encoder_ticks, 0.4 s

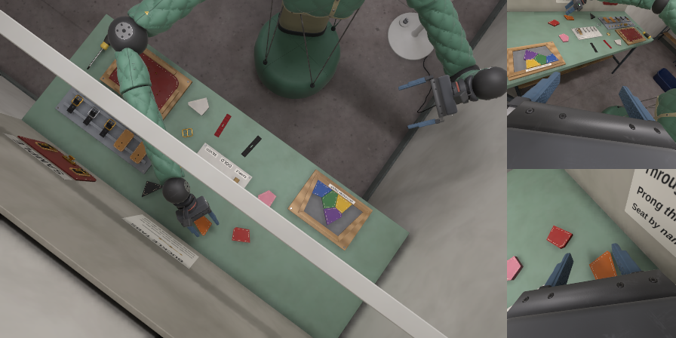R joints 94 47 -103 76 -71 33 -19, 1049 -326 63, 59 46 -66, 61 -79 0, 72. L joints 38 45 2 130 -78 91 -5, 589 262 295, 26 -80 -54, -93 -35 7, 110. Torso joints 544. Base. Camera 908 -180 1259, -8 0 -100, -12 99 1
3113,2587,873,2908,1244,2419,1831,72,2475,2558,2071,3526,1161,3085,1989,110,544,0,0,2048

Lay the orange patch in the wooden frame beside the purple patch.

3094,2590,871,2892,1273,2401,1786,73,2481,2558,2070,3525,1163,3086,1993,110,540,0,0,2048
